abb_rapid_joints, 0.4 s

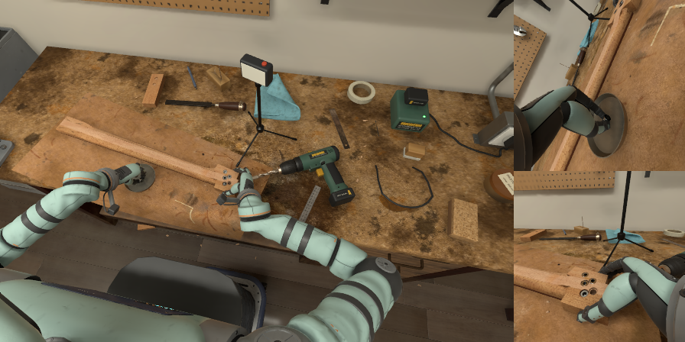R joints 37 45 -66 118 17 -61 139, 422 -39 26, 17 69 -71, 97 -23 1, 67, tips 12 0 105, 18 79 106, 3 79 106. L joints 2 47 -21 129 45 -78 36, 382 250 16, 15 16 -98, -89 46 -6, 0, tips 11 -31 104, 13 -48 105, 5 -36 60. Torso joints 334. Base. Camera 119 -211 750, 44 12 -89, 20 -98 -4
T_ROB_R: MoveAbsJ [36.6,45.2,-66.4,118.4,16.5,-61.3,139.0], vmax, fine, tool0;
T_ROB_R: g_MoveTo 66.9;
T_ROB_R: Set_thumb [11.8,-0.4,105.1];
T_ROB_R: Set_index [17.6,78.8,106.1];
T_ROB_R: Set_middle [2.7,79.3,105.8];
T_ROB_L: MoveAbsJ [2.3,47.2,-20.8,129.2,45.3,-78.5,35.9], vmax, fine, tool0;
T_ROB_L: g_MoveTo 0.0;
T_ROB_L: Set_thumb [11.2,-30.6,103.8];
T_ROB_L: Set_index [13.3,-48.3,105.4];
T_ROB_L: Set_middle [5.3,-36.3,60.4];
Set_torso [333.8];
Set_base [0.0,0.0,0.0];

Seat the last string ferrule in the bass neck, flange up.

T_ROB_R: MoveAbsJ [36.6,45.3,-66.4,118.7,16.4,-61.4,139.0], vmax, fine, tool0;
T_ROB_R: g_MoveTo 51.8;
T_ROB_R: Set_thumb [12.7,25.7,104.8];
T_ROB_R: Set_index [17.7,60.7,106.7];
T_ROB_R: Set_middle [3.4,69.4,104.6];
T_ROB_L: MoveAbsJ [2.5,47.7,-20.3,130.2,46.4,-79.6,36.6], vmax, fine, tool0;
T_ROB_L: g_MoveTo 0.2;
T_ROB_L: Set_thumb [13.0,-31.2,103.8];
T_ROB_L: Set_index [14.0,-45.9,105.4];
T_ROB_L: Set_middle [5.3,-36.2,60.2];
Set_base [0.0,-0.1,0.0];
